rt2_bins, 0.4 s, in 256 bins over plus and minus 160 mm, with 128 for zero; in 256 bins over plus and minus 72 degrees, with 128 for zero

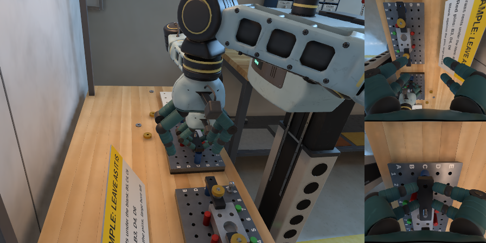R 313 54 62, 0 0 -100, 100 -1 0, 19, tips 19 -17 108, 19 18 108, -19 18 108, -19 -17 108. L 403 300 251, 0 0 -100, 100 -1 0, 64, tips 19 40 124, 19 -39 124, -19 -40 124, -19 40 124. Base. Camera 513 667 516, -20 -84 -50, -98 18 9

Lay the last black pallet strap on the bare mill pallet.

0 127 128 126 128 128 128 245 128 128 128 128 128 128 128 128 128 128 128 128 128 128 128 128 128 128 110 128 128 128 128 128 128 128 128 128 128 128 128 128 128 128
